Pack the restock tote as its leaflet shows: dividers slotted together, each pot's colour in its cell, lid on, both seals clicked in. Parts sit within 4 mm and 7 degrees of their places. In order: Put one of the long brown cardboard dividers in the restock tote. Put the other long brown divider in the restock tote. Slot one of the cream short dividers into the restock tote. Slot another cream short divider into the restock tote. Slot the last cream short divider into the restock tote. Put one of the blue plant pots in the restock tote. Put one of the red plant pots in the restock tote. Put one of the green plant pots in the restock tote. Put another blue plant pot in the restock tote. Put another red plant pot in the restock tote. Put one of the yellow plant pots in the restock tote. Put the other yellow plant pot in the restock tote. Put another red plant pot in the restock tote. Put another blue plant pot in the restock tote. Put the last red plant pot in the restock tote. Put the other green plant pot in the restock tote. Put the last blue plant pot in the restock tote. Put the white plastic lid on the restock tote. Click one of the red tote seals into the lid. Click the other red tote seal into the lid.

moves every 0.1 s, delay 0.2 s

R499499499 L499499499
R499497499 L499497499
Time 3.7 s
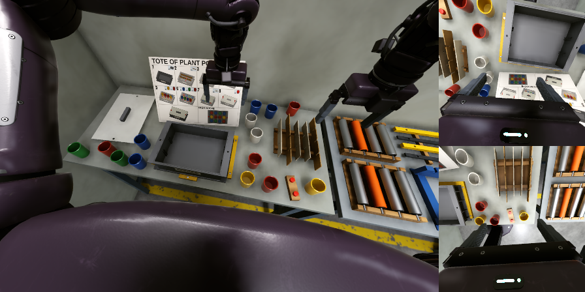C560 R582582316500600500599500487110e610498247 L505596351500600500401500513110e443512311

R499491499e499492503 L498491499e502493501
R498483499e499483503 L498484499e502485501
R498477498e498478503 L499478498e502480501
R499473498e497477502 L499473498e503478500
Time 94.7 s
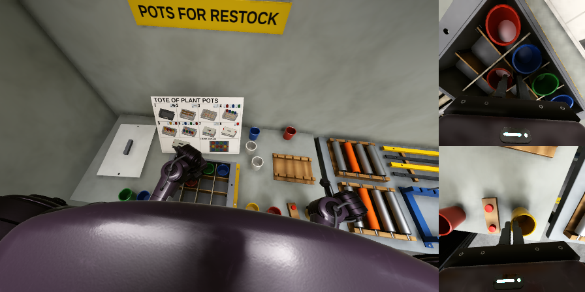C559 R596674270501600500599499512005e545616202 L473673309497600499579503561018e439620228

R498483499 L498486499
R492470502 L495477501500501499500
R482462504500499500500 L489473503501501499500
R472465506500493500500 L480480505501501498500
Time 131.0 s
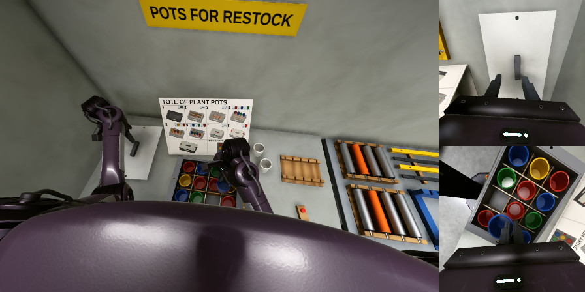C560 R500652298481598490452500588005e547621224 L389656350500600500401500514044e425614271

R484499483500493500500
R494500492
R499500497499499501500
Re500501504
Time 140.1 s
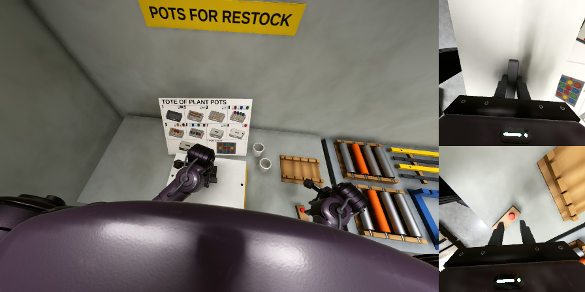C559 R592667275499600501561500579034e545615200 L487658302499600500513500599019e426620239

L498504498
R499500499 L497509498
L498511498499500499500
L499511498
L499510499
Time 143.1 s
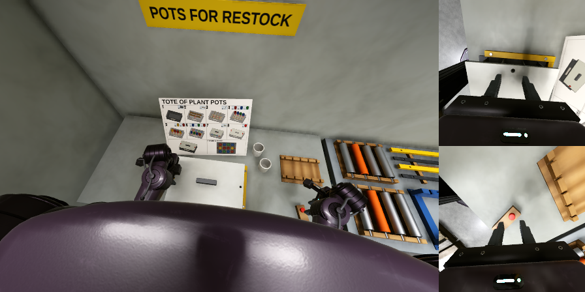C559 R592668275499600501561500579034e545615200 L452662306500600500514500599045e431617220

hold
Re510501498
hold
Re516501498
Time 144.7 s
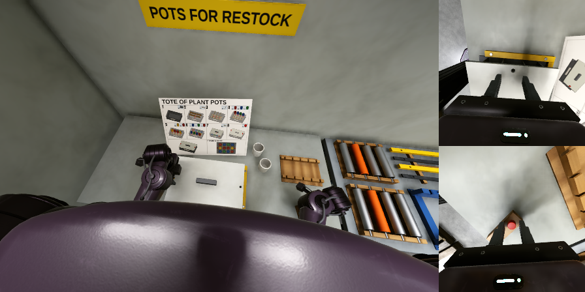C559 R592681275500600500561500579018e542617208 L452662306500600500514500599045e430617220

hold
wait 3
R500493499
R499483499e523500488
R495469501
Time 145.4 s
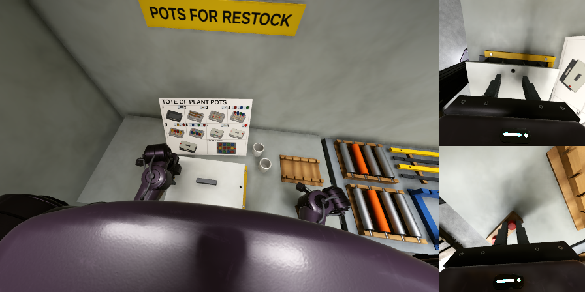C559 R592681275500600500561500579017e542617208 L452662306500600500514500599045e431617220

R489460503
R478460506500497500500
R466465510500493501500
R457476512500489501500
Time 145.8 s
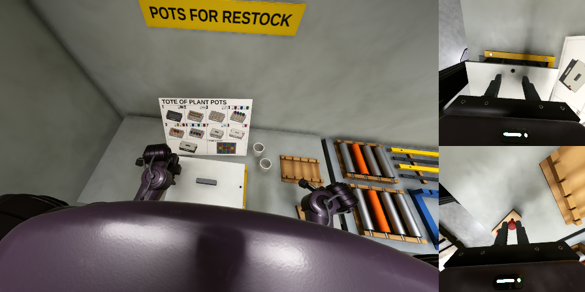C559 R590669276501600500561500579017e558616199 L452662306500600500514500599045e431617220

R452487514500487501500
R450494515501488501500e523502517
R450497516501489501500
R450499516501489501500
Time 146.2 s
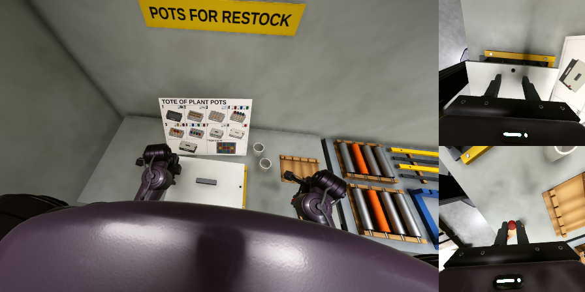C559 R572658281501600499549500587017e576612198 L452662306500600500514500599045e430617220

R449499516501489501500
R449499517500489501500
R450499517500489501500
R450499516501489501500
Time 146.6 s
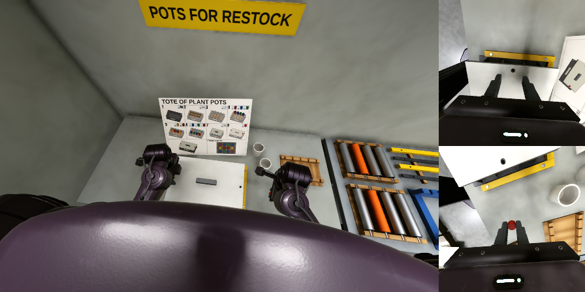C559 R551658288500600500534500594017e583615209 L452662306500600500514500599045e430617220

R453499515501490500500e485509534
R465498512501492500500e486506527
R478498508500495501500e488504516
R489499503
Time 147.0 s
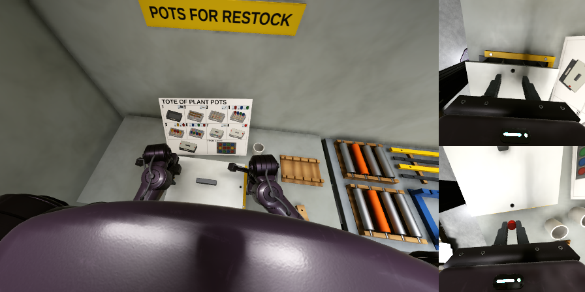C559 R530658295501600500518500598017e579619224 L452662306500600500514500599045e430616220

hold
R500500499501499500500
hold
R500499500500500500500
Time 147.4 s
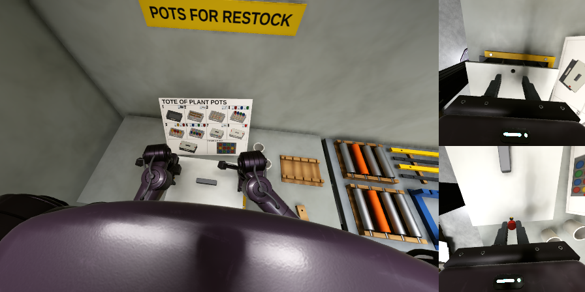C560 R524658297500600500514500599017e576620228 L452662306500600500514500599045e431616220

R500499500
R500500499
R500505498
R500510498
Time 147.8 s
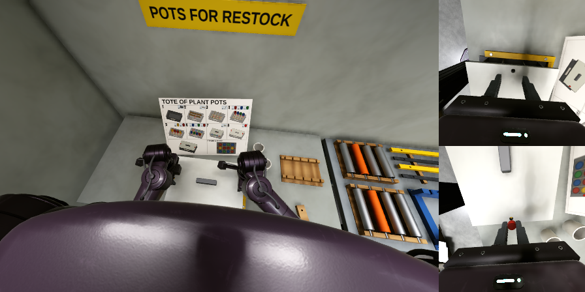C559 R524658297500600500513500599017e576620229 L452662306500600500514500599045e431616220

R500513499
R500514499
R500514499
R500513500
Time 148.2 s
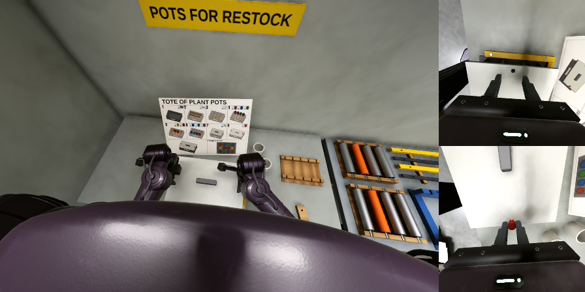C559 R524662297500600500513500599017e574620227 L452662306500600500514500599045e431616220

R500512499
R500514500
R500515500
R500514500
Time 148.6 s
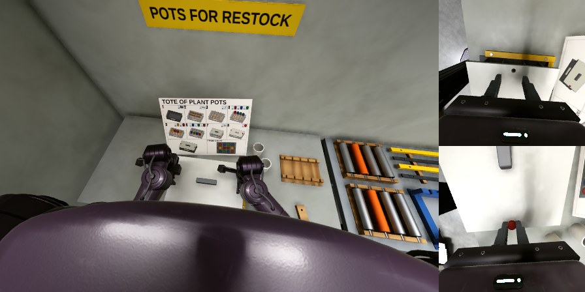C559 R524666298500600500514500599017e572621226 L452662306500600501514500599045e430617221

R500510500
R500506500
R500501500
R500498500
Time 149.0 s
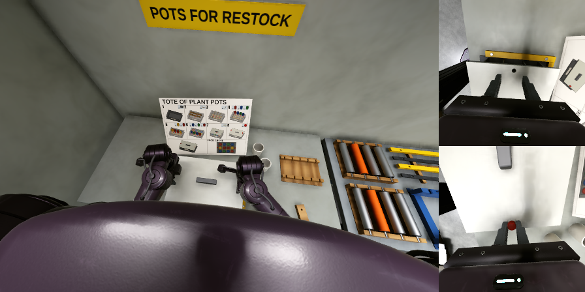C559 R524666298500600500514500599017e572621226 L452662306500600501514499599045e431617221

R500497500
hold
hold
hold
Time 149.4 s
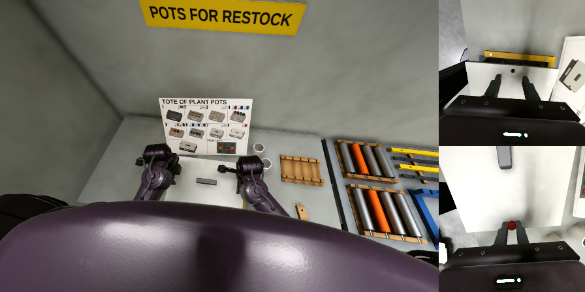C559 R524666297500600500513500599017e573621225 L452662306500600500514500599045e431617220

R500498500500500500517
R500499500
hold
hold
hold
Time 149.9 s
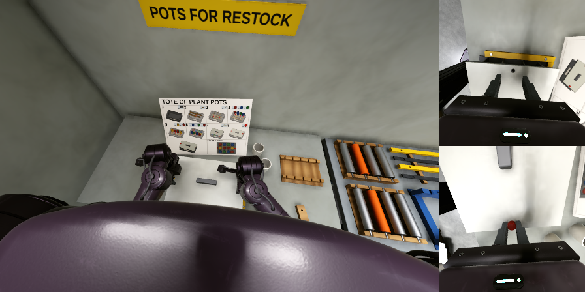C559 R524666297500600500513500599024e572621225 L452662306500600500514500599045e430616220

hold
R500499498
R501493498
R504488498
R515484495500502500500
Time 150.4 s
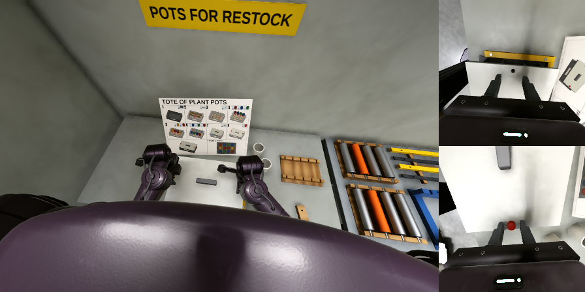C560 R524665297500600500513500599034e573621225 L452662306500600500514500599045e431616220

R528483491500504500500e518494490
R538490488500505500500e518493480
R542498487501505500500e511492472
R542504486500505500500e504493469
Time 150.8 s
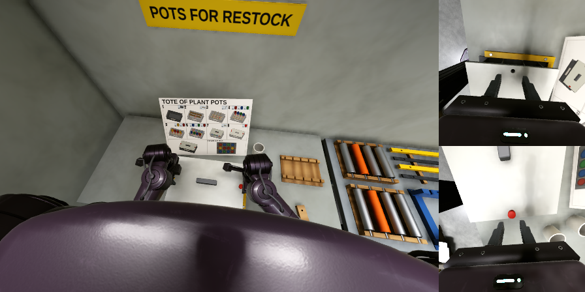C560 R530659295500600500516500599034e578619223 L453662306500600500514500599045e431616220

R538506488500505500500e498494473
R527506492500504499500e496496481
R517504495500503499500e496497489
R508502498e499499496
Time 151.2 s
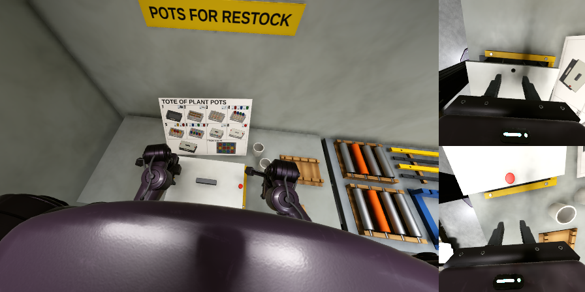C559 R548660290499600500524500597034e580616210 L452662306500600500514500599045e430616220

hold
R500500499
hold
hold
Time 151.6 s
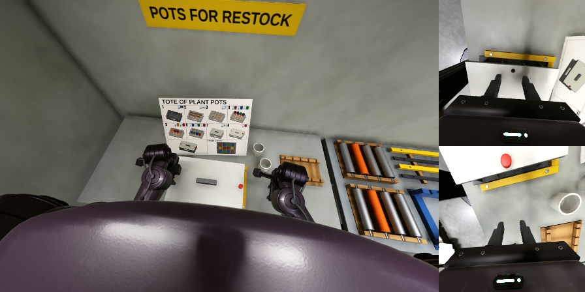C559 R553661289500600500527500596034e579615207 L452662306500600500514500599045e431617220

hold
B499503500
B498513500
B495526500
B493538500
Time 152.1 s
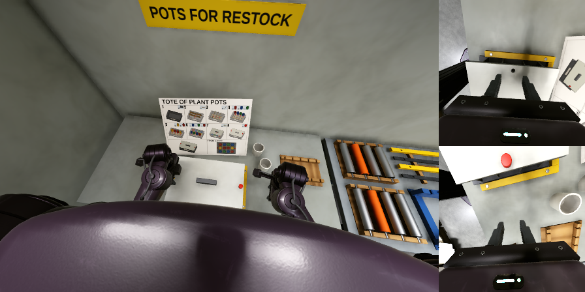C559 R552661289500600500526500596034e578615207 L452662306500600500514500599045e430616220

B490547501
R496498499 B489553501
B489555500
B490553500
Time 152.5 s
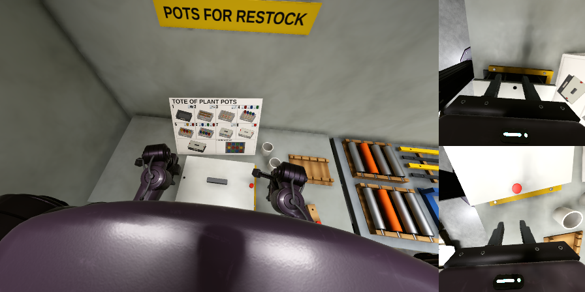C560 R551661289500600500526500596034e578615207 L451662306500600500514500599045e430616219

B491547500
B492538500
B494527500
B497515500
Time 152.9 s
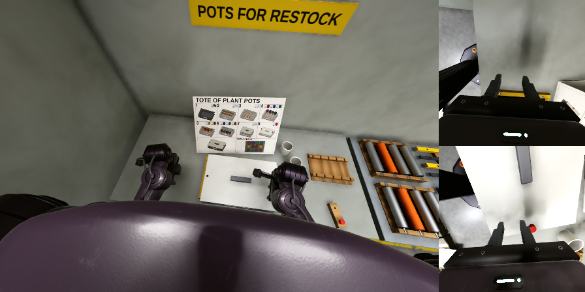C559 R553661289500600500526500596034e580615207 L453662306500600500514500599045e432617220

hold
hold
hold
hold
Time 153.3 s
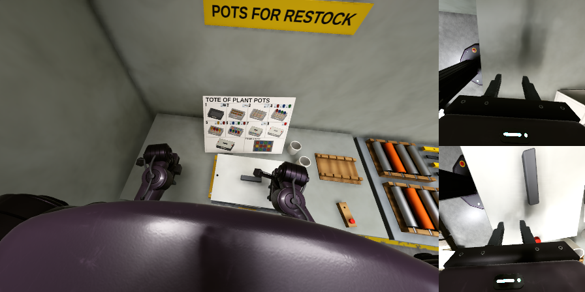C559 R554661289500600500527500596034e580615207 L454662306500600500514500599045e432617221

hold
hold
hold
hold
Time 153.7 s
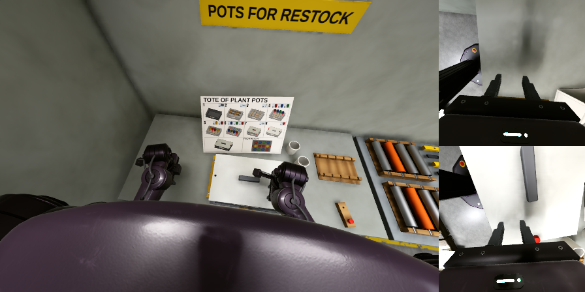C559 R552661289500600500526500596034e579615207 L452662306500600500514500599045e430616220

hold
R508500497500501500500
R518501494500502500500
R531502490500504500500
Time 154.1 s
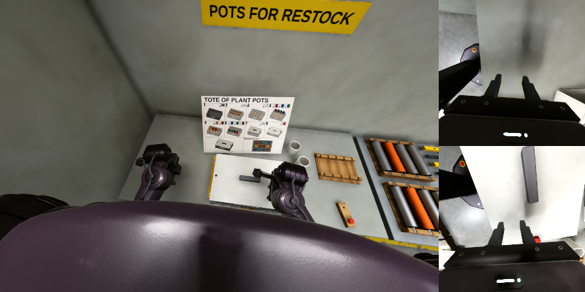C559 R553661289500600500526500596034e579615207 L452662306500600500514500599045e430617220

R543503486500506500500
R550503485500506500500
R553503484500507499500e473501490
R553504484500507499500e475503499
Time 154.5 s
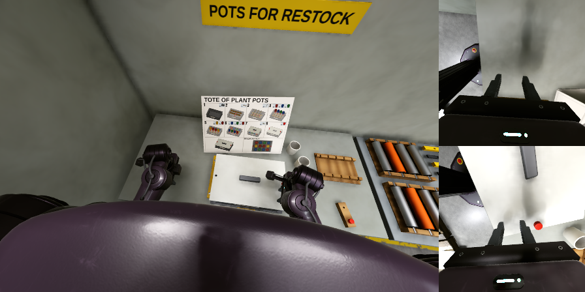C559 R566662285499600500532500595034e573614200 L452662306500600500514500599045e431616220

R553504485500507499500e477505507
R553503485500507499500e481507513
R552504484500506500500e487508518
R552504484500506500500
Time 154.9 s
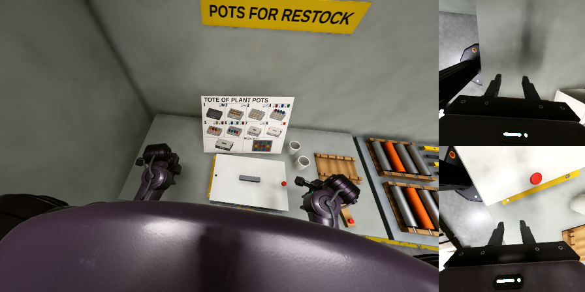C559 R592664278500600500543500590034e558616201 L452662306500600500514500599045e431617220

R553503484500507499500
R553503485500507499500
R552503485500507499500
R551503486500506499500
